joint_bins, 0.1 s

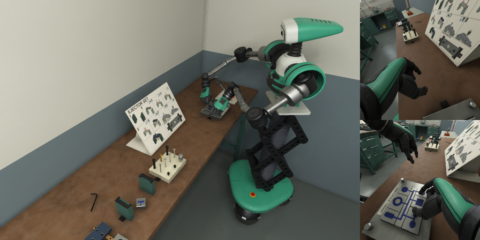R joints 70 53 -95 78 137 -57 -49, 431 -168 905, -46 31 -83, 51 86 3, 27, tips 16 18 124, 16 75 125, 6 45 63, -10 43 56, -22 42 51. L joints 55 19 -80 107 13 -112 140, 450 17 950, 35 -18 -92, -50 -87 -2, 25, tips 15 -19 124, 15 -75 125, 7 -43 74, -10 -40 66, -21 -39 60. Torso joints 351. Base. Camera 630 1294 1789, 2 -82 -57, -100 -3 0

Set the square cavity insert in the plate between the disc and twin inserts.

131 128 127 133 122 134 132 91 128 128 128 128 128 128 128 128 130 128 127 130 128 128 129 128 128 128 128 128 128 128 66 128 128 128 128 128 128 128 128 128 128 128 128 128 128 128 128 128 128 128
